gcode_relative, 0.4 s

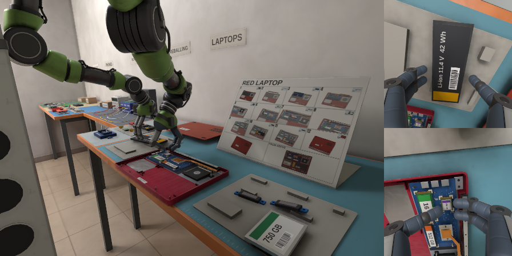R 334 33 822, -1 -1 -100, 100 0 -1, 17, tips 0 -17 129, 12 17 131, -12 17 131. L 372 240 843, -2 -1 -100, 98 19 -2, 79, tips 0 49 146, 12 -47 147, -12 -48 147. Base. Camera -71 -600 1089, 62 75 -24, 76 -65 -5

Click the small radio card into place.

T1 G91 G1 X12.1 Y0.4 Z-0.5 A0.3 B-6.4 C0.0 S34.7
T1 M100 (thumb) 0.0 -11.1 0.9
T1 M100 (index) 0.0 11.2 -0.2
T1 M100 (middle) 0.0 11.4 -0.3
T2 G91 G1 X0.0 Y0.0 Z0.0 A0.0 B0.0 C0.0 S79.6
